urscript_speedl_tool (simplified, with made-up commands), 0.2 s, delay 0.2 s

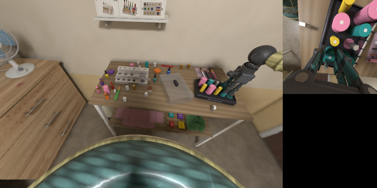R 550 479 438, 0 100 1, 28 -1 96, 33. Camera 581, 0 77 64, 100 0 0

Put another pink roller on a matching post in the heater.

speedl(in_tool([0.002, 0.000, -0.034, 0.00, 0.00, 0.00]), a=5)
rq_move(147)
